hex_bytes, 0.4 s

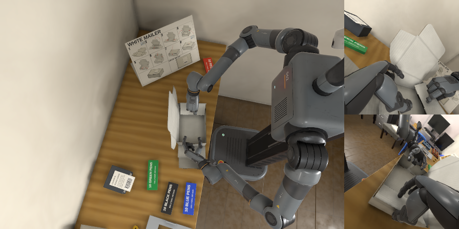R 117 1241 475, 1 99 16, -13 16 -98, 24, tips 17 15 124, 25 66 123, 6 45 64, -14 43 57. L 102 1230 284, 5 21 98, 100 -7 -3, 39, tips 17 -9 124, 27 -84 125, 6 -44 75, -13 -40 67. Base. Camera 1309, -1 94 33, 100 1 0

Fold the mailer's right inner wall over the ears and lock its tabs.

81A7B282C32A80399BAF77DE64886F8249D687F8007F686F8027E785C7ED80184E808802821979800800800800800800800800800800800800800800800
